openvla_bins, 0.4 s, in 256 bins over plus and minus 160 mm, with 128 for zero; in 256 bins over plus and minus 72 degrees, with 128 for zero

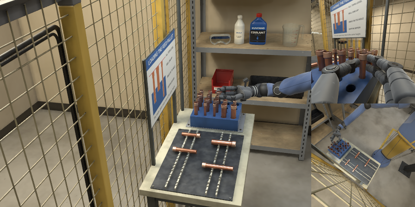R 346 -42 1928, -97 13 -23, -26 -40 88, 14, tips 0 -19 176, 15 18 178, -15 17 178. Base. Camera 976, -7 -89 -46

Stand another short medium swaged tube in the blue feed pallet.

128 128 128 128 128 128 37 128 116 131 128 139 131 128 138 130 128 128 128
